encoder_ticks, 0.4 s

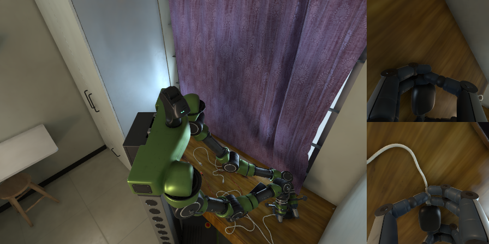R joints -30 32 56 -33 -106 -65, 577 13 7, 0 6 -100, -1 100 6, 1, tips 0 -8 129, 12 8 131, -12 10 131. L joints -6 30 50 70 -71 69, 685 4 13, 28 -44 -86, -7 -90 44, 0, tips 0 2 124, 12 -3 129, -12 -3 129. Torso joints 598. Base. Camera 192 -611 1279, -15 76 -64, 99 11 -9
1701,2413,2691,1677,844,1314,1,0,-8,129,12,8,131,-12,10,131,1982,2386,2620,2845,1236,2830,0,0,2,124,12,-3,129,-12,-3,129,598,0,0,2048

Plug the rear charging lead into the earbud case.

1704,2425,2672,1677,853,1316,0,0,4,120,12,-1,124,-12,-2,124,1982,2376,2634,2843,1233,2836,0,0,3,126,12,-3,129,-12,-2,129,598,0,0,2048
